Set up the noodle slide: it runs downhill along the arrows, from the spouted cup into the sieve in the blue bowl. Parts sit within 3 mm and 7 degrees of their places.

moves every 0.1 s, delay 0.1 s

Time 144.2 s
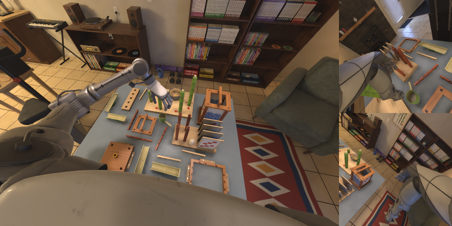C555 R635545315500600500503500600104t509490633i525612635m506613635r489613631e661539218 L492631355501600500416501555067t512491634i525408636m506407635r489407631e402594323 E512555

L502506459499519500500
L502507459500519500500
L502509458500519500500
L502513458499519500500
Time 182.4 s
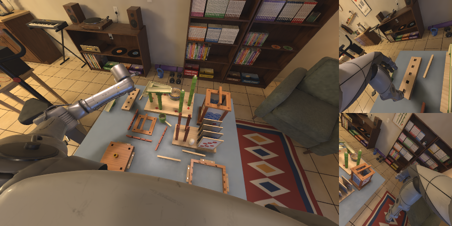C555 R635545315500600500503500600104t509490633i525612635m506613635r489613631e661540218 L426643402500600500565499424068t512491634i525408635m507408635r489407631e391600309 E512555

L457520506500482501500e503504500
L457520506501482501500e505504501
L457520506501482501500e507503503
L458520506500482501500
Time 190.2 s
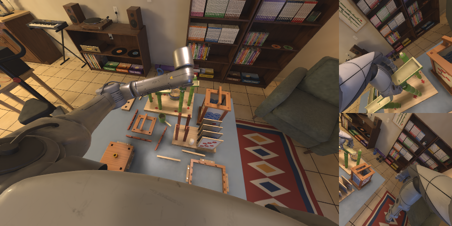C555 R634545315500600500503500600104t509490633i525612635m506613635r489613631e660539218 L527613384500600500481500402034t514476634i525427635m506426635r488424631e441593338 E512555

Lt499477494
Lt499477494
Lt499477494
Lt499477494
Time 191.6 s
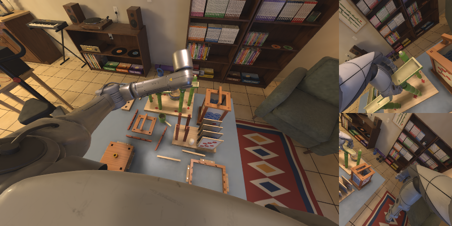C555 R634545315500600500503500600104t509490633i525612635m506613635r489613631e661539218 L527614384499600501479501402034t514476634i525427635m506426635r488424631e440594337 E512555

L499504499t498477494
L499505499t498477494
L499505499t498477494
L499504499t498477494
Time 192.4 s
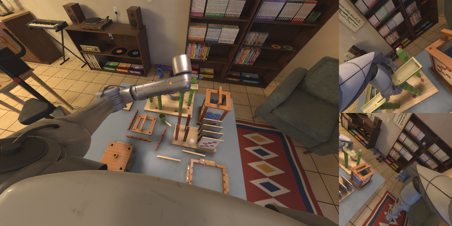C555 R634545315500600500503500600104t509490633i525612635m506613635r489613631e661539218 L527619384499600501479500402034t514476634i525427635m507426635r488424631e440596336 E512555

L498499499t497478494
Lt497478494
Lt497478494
L499499499t497477494
Lt497477494
Lt497477494
Lt498486497i499508498m500504499r500502500
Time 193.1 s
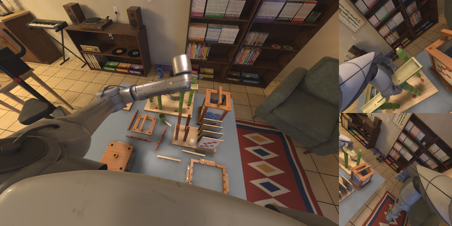C555 R634545315500600500503500600104t509490633i525612635m506613635r489613631e661539218 L527619384499600501479500402035t514477634i525427635m507426635r488424631e440596336 E512555

Lt500498500i500501500m500501500r500501500
Lt500501500i500499500m500499500r500499500
hold
Lt500500499i500499500m500499500r500498500
Li500499500m500499500
L499496499t499503500i500496500m500496500r500496500
L499492499t499507500i500490500m500492500r500493500
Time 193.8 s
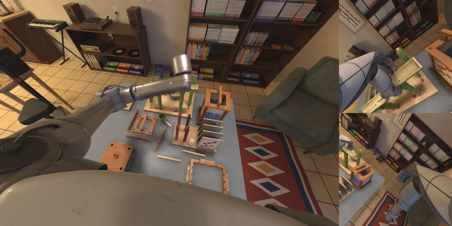C555 R634545315500600500503500600104t509490633i525612635m506613635r489613631e661539218 L527619384499600500479500402039t514479633i525425636m507424635r488422631e440596336 E512555

L497486498t498509500i500488500m500489500r500490500
L494479496t498510500i500488500m500488500r500489500
L487477491500499500500t498510500i500489500m500488500r500489500
L472484482500498500500t498510500i499489500m500489500r500489500
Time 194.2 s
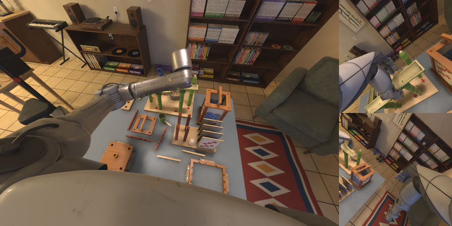C555 R634545315500600500503500600104t509490633i525612635m506613635r489613631e660539218 L526612383499600501479501402063t512490634i525411636m507411635r488410632e440594337 E512555

L460492474500497500500t499506500
L456497470500496500500t500502500
L456503470499496500500e464510484
L457511471499497500500e462511480
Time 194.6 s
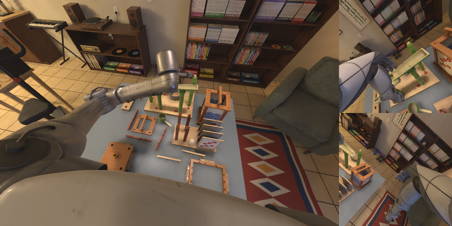C555 R634545315499600500503500600104t509490633i525612635m506613635r489613631e661539218 L512609374500600501483501401079t511497634i524402636m507402635r488401632e428597333 E512555

L460518473499497500500e463513476
L462524474499497501500
L468530478499497501500
L481541487
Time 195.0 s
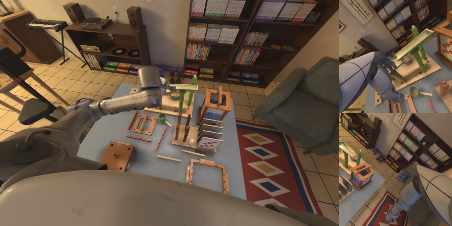C555 R635545315499600500503500600104t509490633i525612635m506613635r489613631e661539218 L494618361500600501488501401078t511496634i524402636m507402635r488401632e412603323 E512555

L493549496
L498552499e492517479
L499551499e494515481
L499551499e496515481
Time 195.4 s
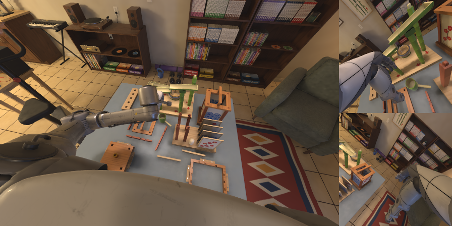C555 R635545315500600500503500600104t509490633i525612635m506613635r489613631e661539218 L491639359500600500489500401078t511496634i524402636m507402635r488401632e405610312 E512555

L500549502e500514483
L501544510e504511490
L502537516
L502526516
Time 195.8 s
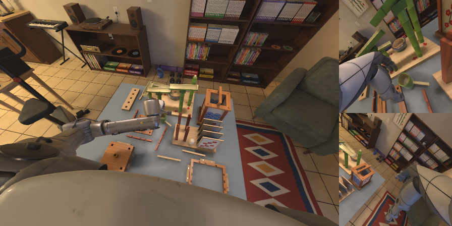C555 R635545315500600500503500600104t509490633i525612635m506613635r489613631e661539218 L491659362499600500489500401078t511496634i524402636m507402635r488401632e405616305 E512555

L502516512
L501506506
hold
hold
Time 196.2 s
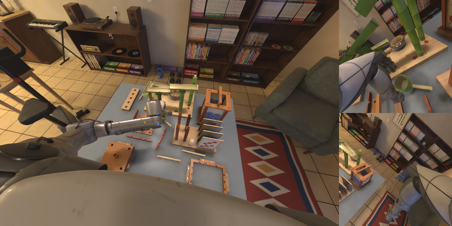C555 R635545315500600500503500600104t509490633i525612635m506613635r489613631e661539218 L492665366500600500489500401078t511496634i524402636m507402635r488401632e408618305 E512555

hold
L499509499t501497500i500502500m500503500r500502500
L499518499t501494500i500504500m500505500r500504500
L499522498m500505500r500505500
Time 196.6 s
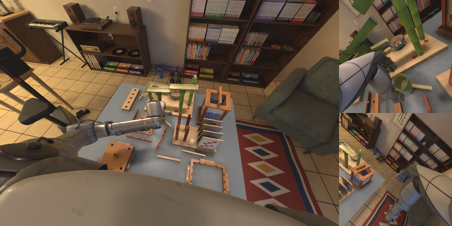C555 R635545315500600500503500600104t509490633i525612635m506613635r489613631e661539218 L492668366500600500489500401076t511495634i524403636m507403635r488402632e408618305 E512555

L499521499t501495500i500504500m500505500r500505500e502505495
L499516499501500499500t501495500i500504500m500505500r500505500e502503497
L499510499i500504500m500505500r500505500
L499505499t501495500i500504500m500505500r500505500
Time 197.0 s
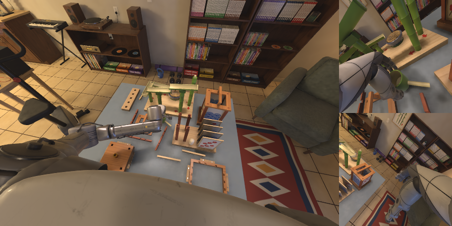C555 R635545315500600500503500600104t509490633i525612635m506613635r489613631e661539218 L492676366500600501489501401063t512488634i524408636m507410635r488408632e409621302 E512555

Li501504500m500505500r500505500
Lt501496500i501504500m500505500r500505500
Lt501496500i500505500m500505500r500505500
Li500505500m500505500r500505500
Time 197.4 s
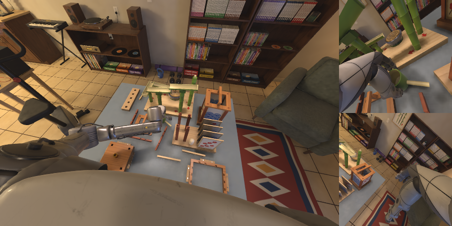C555 R635545315500600500503500600104t509490633i525612635m506613635r489613631e661539218 L492677366500600501489501401054t513484634i525412636m507415635r488414632e409621302 E512555

Lt500501500i500505500m500501500r500505500
Li500506500r500505500
Li500506500r500506500
Lt500499500i500501500m500501500r500504500
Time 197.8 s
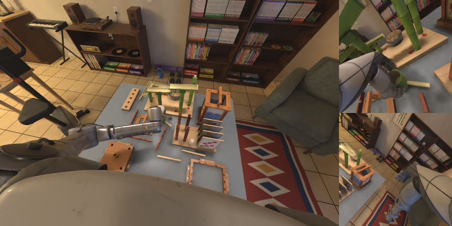C555 R635545315500600500503500600104t509490633i525612635m506613635r489613631e661539218 L492677366500600501489501401051t513485634i525419636m507417636r488421632e409621302 E512555

Lt501489499i499504499m500503499
Lt502480497i499508498m500506498
Lt502475495i499512497m500507498
Lt501477496i499513498
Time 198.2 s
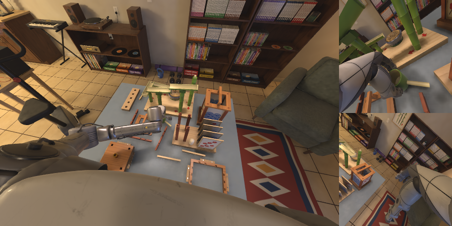C555 R635545315500600500503500600104t509490633i525612635m506613635r489613631e661539218 L492677366500600501489501401047t513482634i525419635m507419635r488424632e409621302 E512555

Lt501477496i499515497m500508498r500501500
Lt501477496
Lt501477496
L499498499t501477495
L499492499t501477495
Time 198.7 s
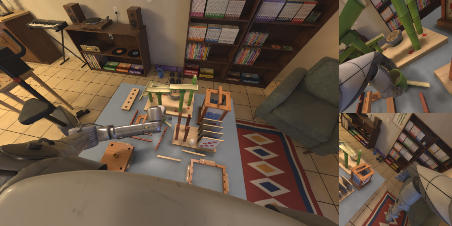C555 R635545315500600500503500600104t509490633i525612635m506613635r489613631e661539218 L492677366500600501489501401046t513481634i526419635m507419635r488425632e409621302 E512555

L498484499t501477495
L498477497t501477495
L498473494t501477495
L497465486t501477495e492492505
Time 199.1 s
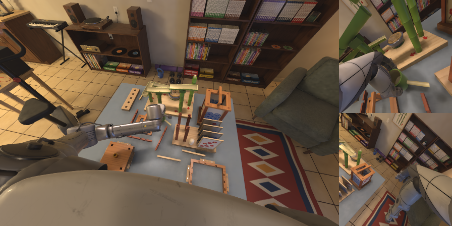C555 R635545315500600500503500600104t509490633i525612635m506613635r489613631e661539218 L492671366500600501489501401046t513481634i526419635m507418635r488425632e408620302 E512555

L495458479t501477495e490490505
L495453484t501477495e494488510
L498449492t501477495e499486516
L499447498t501477495e503485520
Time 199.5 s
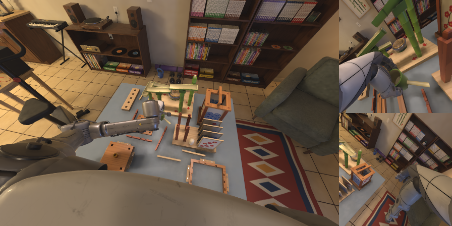C555 R635545315500600500503500600104t509490633i525612635m506613635r489613631e661539218 L491654359501600501489501401046t513481634i526419635m507418635r488425632e404616305 E512555

L500447500t501477495e506483523
L499447499t501477495e507482524
L499446499t501477495e509481525
L500446500t501477495e511480526
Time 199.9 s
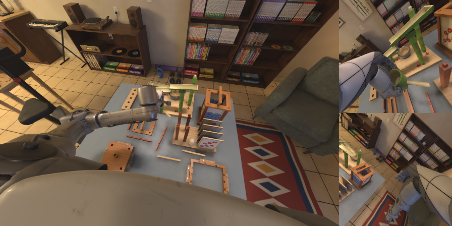C555 R635545315500600500503500600104t509490633i525612635m506613635r489613631e661539218 L491634359501600501489501401046t513481634i526419635m507418635r488425632e405609313 E512555

L502447502499502500500t501477495e513478526
L512455510499508500500t501477495i498515497e516476527
L523463519500514501500t501477495
L529468523500517500500t501477495
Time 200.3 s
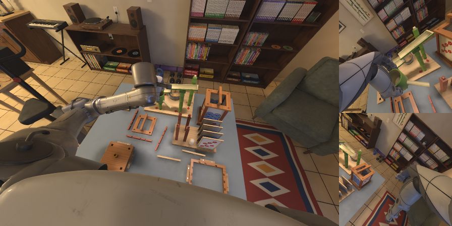C555 R635545315500600500503500600104t509490633i525612635m506613635r489613631e661539218 L492612360501600500486501401046t513481634i526419635m507418635r488425632e410600324 E512555

L531471523500518499500t501477495
L530477523501518499500t501477495
L529484523501518499500t501477495
L530489523501518499500t501477495
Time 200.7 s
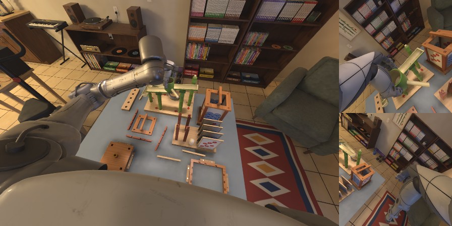C555 R635545315500600500503500600104t509490633i525612635m506613635r489613631e661539218 L505599370500600500462500408046t513481634i525419635m507418635r488425632e418589334 E512555

L530492523501517499500t501477495
L530493524500517499500t501477496m500508499
L530494524500518499500t501477496
L530494524501518498500t501477495
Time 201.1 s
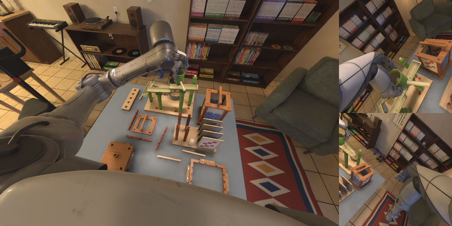C555 R635545315500600500503500600104t509490633i525612635m506613635r489613631e661539218 L518595380500600500439500421046t513481634i525419635m507418635r488425632e427583340 E512555

L530493523501518498500t501477495
L530493523501518499500t501477495
L530494523501518499500t501477495
L529496522501517499500t501477495
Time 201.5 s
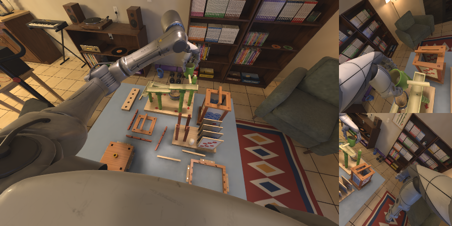C555 R635545315500600500503500600104t509490633i525612635m506613635r489613631e661539218 L534591392500600500417500444046t513481634i525419635m507418636r488425632e439576345 E512555

L525500520501515499500t501477495
L516508513501509499500t501477495
L505515506501504499500t501477495
L499512501t501477495
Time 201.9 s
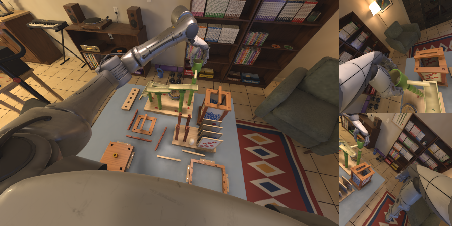C555 R634545315500600500503500600104t509490633i525612635m506613635r489613631e660539217 L544592401500600500407500462046t513481634i525419635m507418636r488425632e450570347 E512555

Lt501477495
Lt501477495
Lt501477495
Lt501477495
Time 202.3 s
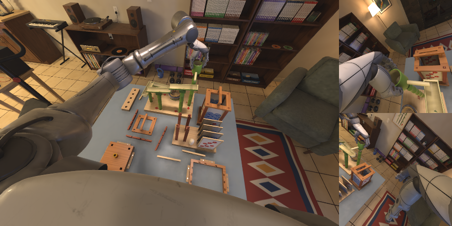C555 R634545315500600500503500600104t509490633i525612635m506613635r489613631e661539217 L545595401501600500407501464046t513481634i525419635m507418636r488425632e451572347 E512555

Lt501477495
L499500499t501477495
L499502500501500501500t501477495
L499504500t501477495
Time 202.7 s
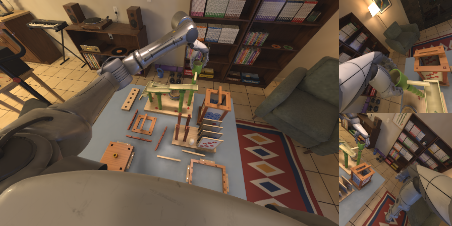C555 R634545315500600500503500600104t509490633i525612635m506613635r489613631e660539217 L545595401501600500407501463046t513481634i525419635m507418636r488425632e451572347 E512555

L499504499501499500500t501477495
L499504499t501477495
L499504499t501477495
L499505499t501477495
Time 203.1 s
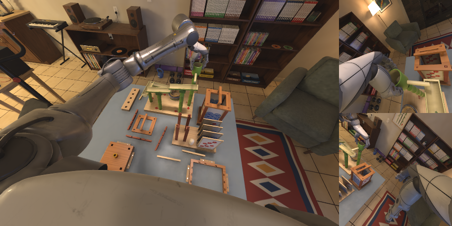C555 R634545315500600500503500600104t509490633i525612635m506613635r489613631e660539217 L545598402500600501407501463046t513481634i525419635m507418636r488425632e451573347 E512555

L499505499t501477495
L498504499t501477495
L498504498t501477495
L499503498t501477495
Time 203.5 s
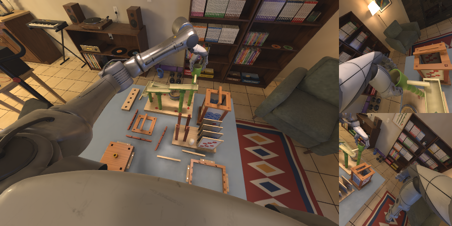C555 R634545315500600500503500600104t509490633i525612635m506613635r489613631e661539217 L545600402500600501407501463046t513481634i525419635m507418636r488425632e451574346 E512555

Lt501477495
Lt501477495
Lt500477495
Lt500477495
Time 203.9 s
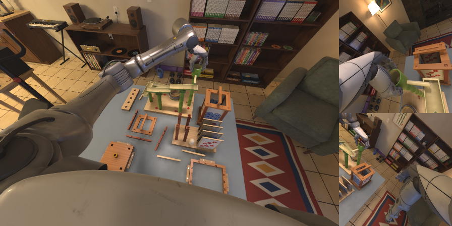C555 R634545315500600500503500600104t509490633i525612635m506613635r489613631e661539218 L545601402500600502407501463046t513481634i525419635m507418636r488425632e451575346 E512555

Lt500488498i499507499m500504499
L498501499t500499500i500501500m500501500
Lt500501500i500499500m500499500r500499500
hold
Lt500500499i500499500m500499500r500498500
Lt500501500i500499500m500498500r500498500
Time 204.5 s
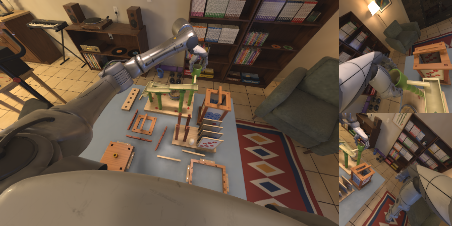C555 R634545315500600500503500600104t509490633i525612635m506613635r489613631e661539218 L545601402500600501407501463050t513484634i526417636m507417636r488424632e451575346 E512555

L498496499t499504500i500495500m500495500r500494500
L498491499t499507500i500492500m500492500r500488500
L499485499t499508500i499490500m500491500r500483500
L499478498t498509500i499489500m500490500r500485500
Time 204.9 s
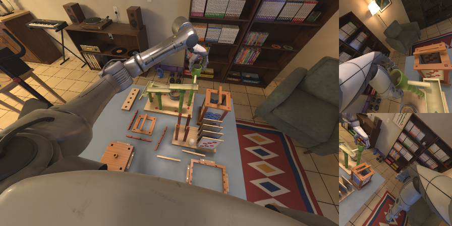C555 R634545315500600500503500600104t509490633i525612635m506613635r489613631e661539217 L545599402500600501407501463058t512487634i526413636m507412636r488418632e451574346 E512555

L494471496t498510500i500489500m499490500r500486500
L486465491t498510500i500489500m499489500r500488500
L475467484t498511500i500490500m500489500r500489500
L466475477t498510499i500493500m500489499r500490499
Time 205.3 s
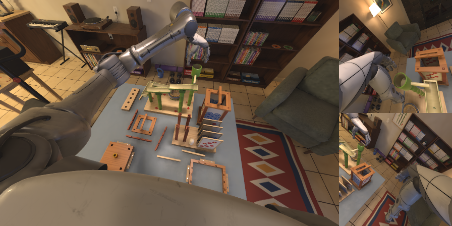C555 R634545315499600500503500600104t509490633i525612635m506613635r489613631e660539217 L542586399500600502407501463088t510501634i525397636m506398636r488396632e448569348 E512555

L460482474t499508499i500493499m500492499r500492499
L458485473
L460485474m500498500
L462486476e465496493
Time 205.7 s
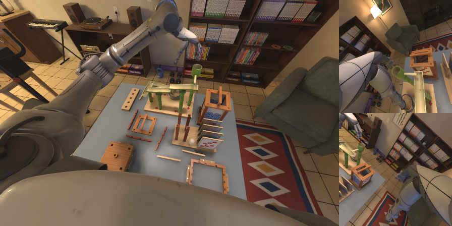C555 R634545315500600500503500600104t509490633i525612635m506613635r489613631e661539218 L526578388501600503407502462104t509511633i525388635m506388635r488387631e433569346 E512555

L468488479
L476491484
L485495490
L493498496
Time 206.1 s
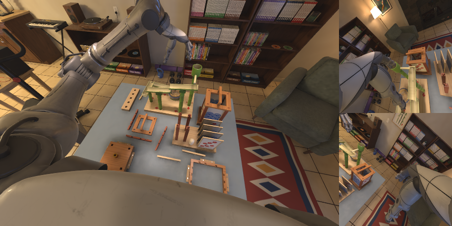C555 R635545315500600500503500600104t509490633i525612635m506613635r489613631e661539218 L514574381501600502407501463104t509511633i525388635m506387635r488387631e420567343 E512555

hold
L499499499
hold
hold
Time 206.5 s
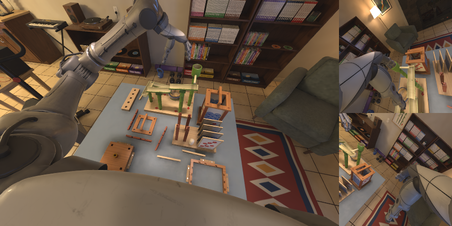C555 R635545315500600500503500600104t509490633i525612635m506613635r489613631e661539217 L513574380500600501407501463104t509511633i525388635m506387635r488387631e419567342 E512555

hold
hold
L498499499
hold
hold
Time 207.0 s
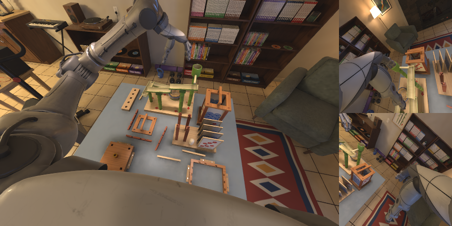C555 R635545315500600500503500600104t509490633i525612635m506613635r489613631e661539218 L513574380500600501407501463104t509511633i525388635m506387635r488387631e419567343 E512555

hold
hold
hold
hold
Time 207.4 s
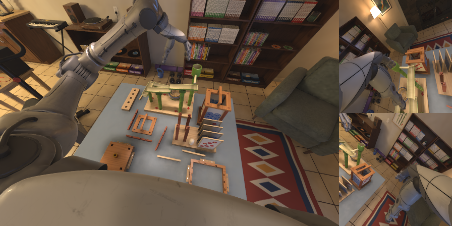C555 R635545315500600500503500600104t509490633i525612635m506613635r489613631e661539218 L513573380500600501407501463104t509511633i525388635m506387635r488387631e419567343 E512555

done
